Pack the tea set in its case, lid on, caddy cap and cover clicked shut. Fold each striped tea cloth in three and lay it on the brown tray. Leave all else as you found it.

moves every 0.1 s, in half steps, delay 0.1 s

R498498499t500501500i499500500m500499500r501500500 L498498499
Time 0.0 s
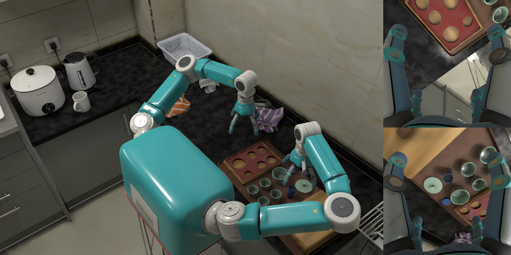C544 R581762454500600500443500582126t500427623i572500623m500572623r428500623e588719383 L537749513500600499557499418126t500573623i573500623m500427623r427500623e483708560

R496500500500498500500t500509500i491500500m500491500r509500500 L492498503
R491506505500494500500t500512500i488500500m500488500r512500500 L484498512
R486512511500490500500t500511500i489500500m500489500r511500500 L471500522
R480518515500486500500t500508499i490500499m500490499r510500499 L460500531
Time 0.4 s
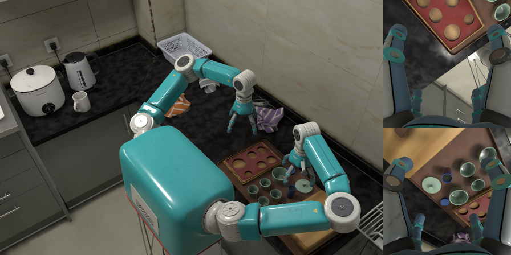C544 R580763455500600500441500581112t500437624i563500624m500563624r437500624e588719384 L534749515500600499557499418126t500573623i573500623m500427623r427500623e481708561

R478522516500484500500t500506500i490500500m500490500r511500500 L453500536
R477524518500482500500t500505500i489500500m500489500r511500500 L448502538
R476524520500482500500t500505500i488500500m500488500r512500500 L447502540
R476524520500480500500t500507500i489500500m500489500r511500500 L447502540
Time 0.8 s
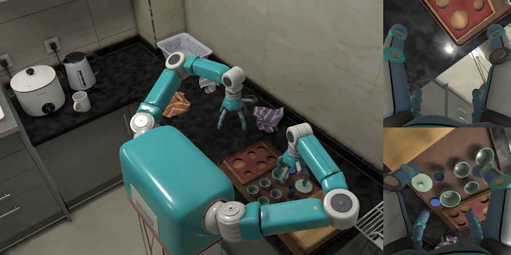C544 R575768459500600500431500573093t500445623i551500623m500551623r450500623e589722388 L524750523500600499557499418126t500573623i573500623m500427623r427500623e472709569

R476524520500480500500t500508500i490500500m500490500r510500500 L447502540
R476524520502482501500t500508500i495500500m500495500r505500500 L447500540
R476526520502482501500t500508500i496500500m500496500r504500500 L447502540
R477526518500482500500t500508500 L447502540
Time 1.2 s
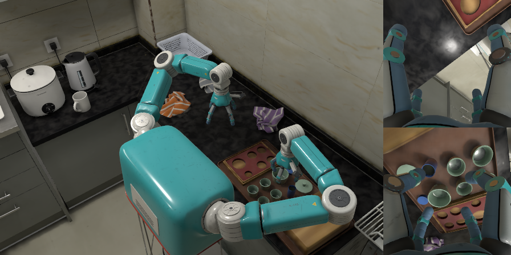C544 R571774464500600500422500562074t500454623i541500623m500541623r459500623e590725394 L513751532500600499557499418126t500573623i573500623m500427623r427500623e459711576

R476524520501482498500t500504499i489500498m500489498r510500498 L447502540e432500516
R474524519501480498500t500515496i474500492m500474492r526500492 L447502540
R475524517500480500500t500506499i493500499m500493499r507500499 L447502540
R477526518500482500500t500499501i508500502m500508502r492500502 L447502540
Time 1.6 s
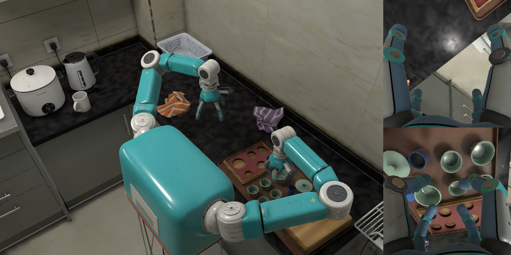C544 R565780468500600500413500550047t500466621i525500620m500525620r475500620e590728400 L502752542500600499557499418126t500573623i573500623m500427623r427500623e444712580

R478526521500482500500 L447500540502500501500
R476524520500482500500 L447500540
R477522518500482500500 L450502539
R478522516502482501500 L451502537
